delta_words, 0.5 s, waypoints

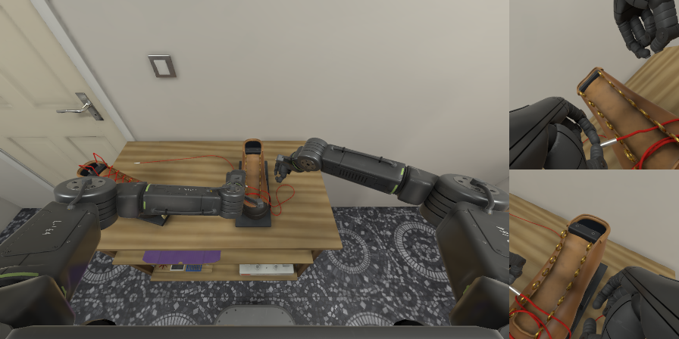R 76 537 408, -36 90 -23, -6 22 97, 6, tips 15 26 90, 15 53 92, 5 36 62, -8 34 55, -18 33 50. L -49 561 395, -2 95 33, -5 32 -94, 0, tips 15 -32 91, 17 -44 92, 5 -37 54, -9 -35 48, -18 -34 44. Base. Head 0 50. Camera 713, 0 77 64, 100 0 0

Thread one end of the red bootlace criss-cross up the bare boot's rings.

R right 7 up 45 away 7 tipnear 1 ccw 8 tipleft 9t500500500i500500501m500500500l500500500 L left 70 up 79 away 27 tipaway 5 cw 14 tipleft 9t501496497i500505497m500500500r500500500l500500500 B500500500 E500500
